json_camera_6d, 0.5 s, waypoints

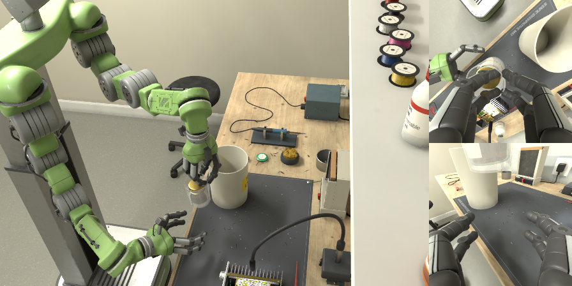R -68 255 1314, 76 -20 61, 62 49 -61, 83, tips 19 -50 147, 18 49 147, -18 49 147, -18 -49 147. L -32 97 1243, 7 76 65, 81 -42 41, 0, tips 19 9 145, 18 -8 146, -18 -7 146, -18 8 146. Camera 1119, -6 -75 -66
{"right": {"position": [-0.068, 0.255, 1.314], "rotation": [0.180, -0.846, -0.502, 0.620, 0.494, -0.609], "gripper": 0.083, "thumb": [0.019, -0.050, 0.147], "index": [0.018, 0.049, 0.147], "middle": [-0.018, 0.049, 0.147], "ring": [-0.018, -0.049, 0.147]}, "left": {"position": [-0.032, 0.097, 1.243], "rotation": [-0.581, -0.499, 0.643, 0.811, -0.422, 0.405], "gripper": 0.000, "thumb": [0.019, 0.009, 0.145], "index": [0.018, -0.008, 0.146], "middle": [-0.018, -0.007, 0.146], "ring": [-0.018, 0.008, 0.146]}}

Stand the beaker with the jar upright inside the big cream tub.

{"right": {"position": [-0.103, 0.248, 1.250], "rotation": [0.343, -0.829, -0.441, 0.494, 0.559, -0.666], "gripper": 0.084, "thumb": [0.019, -0.050, 0.147], "index": [0.018, 0.050, 0.146], "middle": [-0.018, 0.050, 0.147], "ring": [-0.018, -0.049, 0.147]}, "left": {"position": [-0.013, 0.027, 1.241], "rotation": [-0.578, -0.516, 0.633, 0.814, -0.425, 0.397], "gripper": 0.000, "thumb": [0.018, -0.013, 0.132], "index": [0.018, 0.027, 0.122], "middle": [-0.018, 0.026, 0.124], "ring": [-0.018, -0.027, 0.122]}}
